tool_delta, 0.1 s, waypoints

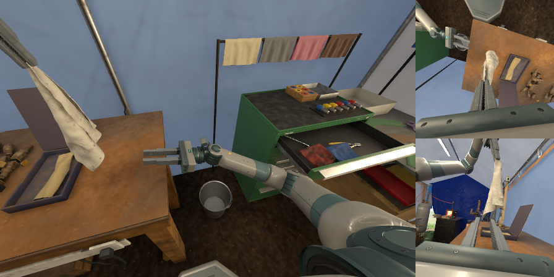R -216 393 334, -94 -24 -25, -26 0 96, 30. L -365 75 318, -8 95 30, -77 13 -62, 3. Base. Head -15 42. Camera 592, 0 67 74, 100 0 0

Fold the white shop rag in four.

R481495524500518499500 L507464477500500500503 B500499500 E505500
